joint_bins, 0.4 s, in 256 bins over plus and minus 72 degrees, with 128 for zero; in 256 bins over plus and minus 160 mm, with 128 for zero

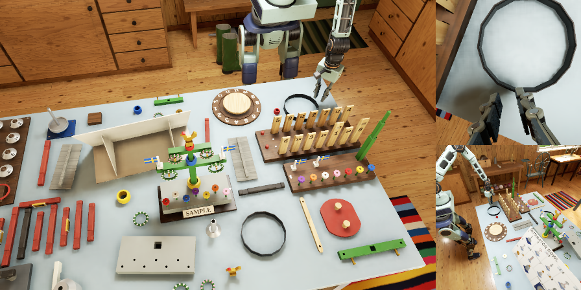R joints -21 49 -12 111 24 22 41, 471 89 46, 1 0 -100, -77 -64 -1, 24. Torso joints 435. Base. Camera 1403 -585 1108, -57 12 -81, 20 98 0

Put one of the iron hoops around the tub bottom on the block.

133 127 133 130 119 126 112 45 128 128 128 128
